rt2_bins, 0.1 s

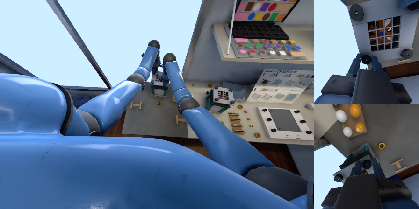R 613 91 207, 0 0 -100, -98 22 0, 35. L 708 216 206, 0 0 -100, -97 23 0, 35. Base. Camera 91 17 871, 43 12 -89, 28 -96 0

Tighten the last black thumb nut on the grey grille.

0 128 128 128 128 128 168 159 128 128 129 128 128 168 159 128 128 128
